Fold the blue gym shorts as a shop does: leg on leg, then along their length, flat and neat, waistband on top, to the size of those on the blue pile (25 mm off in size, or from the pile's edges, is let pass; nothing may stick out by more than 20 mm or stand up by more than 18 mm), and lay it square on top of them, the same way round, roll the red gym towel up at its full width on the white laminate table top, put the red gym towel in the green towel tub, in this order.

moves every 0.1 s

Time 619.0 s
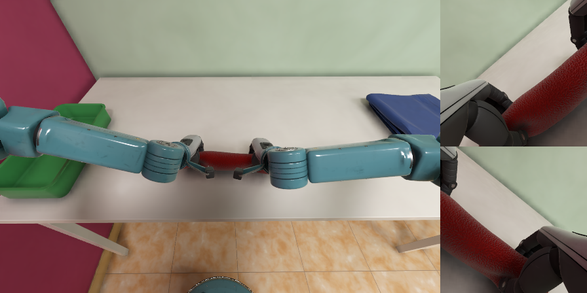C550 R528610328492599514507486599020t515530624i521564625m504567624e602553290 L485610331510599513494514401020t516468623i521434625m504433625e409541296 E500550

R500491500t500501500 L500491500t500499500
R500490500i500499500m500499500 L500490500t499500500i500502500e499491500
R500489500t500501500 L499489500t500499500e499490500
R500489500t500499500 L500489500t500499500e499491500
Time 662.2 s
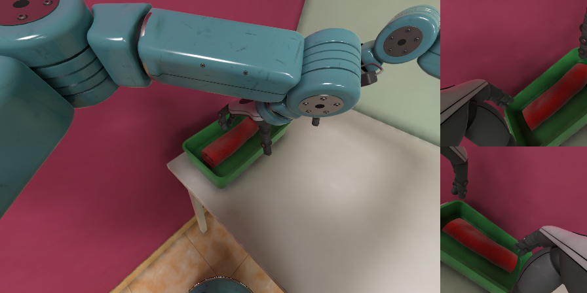C550 R551569342493600495436500577096t515488623i521606624m504606625e621531276 L517569319506600506570500429096t515512623i521395624m504394626e460516299 E500550

E487497
E463492
E432486
E401479
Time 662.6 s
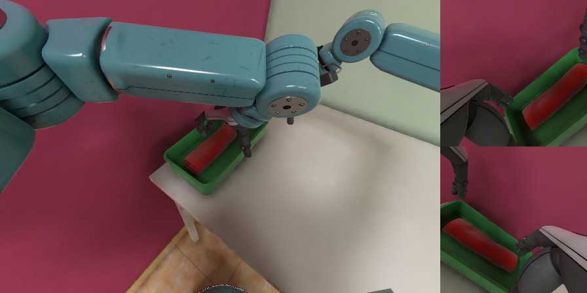C548 R530570349494600493423500564096t515488623i521606624m504606625e611532296 L500570319505600507582500443096t515512623i521395624m504394626e448517290 E489548

E375474
E355470
E344467
E342467
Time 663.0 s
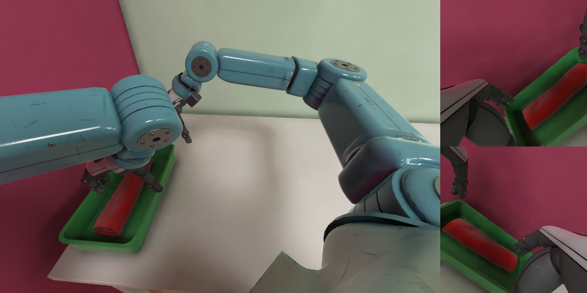C540 R455573341499600491400500507096t515488623i521606624m504606625e551535346 L448573299500600509600500502096t515512623i521395624m504394626e423520245 E454540

E350468
E366472
E389477
E419483
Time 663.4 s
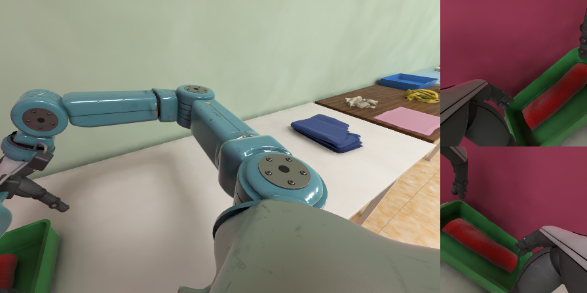C533 R402576296504600492412500452096t515488623i521606624m504606625e480538352 L418576258495600507583500555096t515512623i521395624m504394626e427523198 E421533

E452490
hold
hold
hold
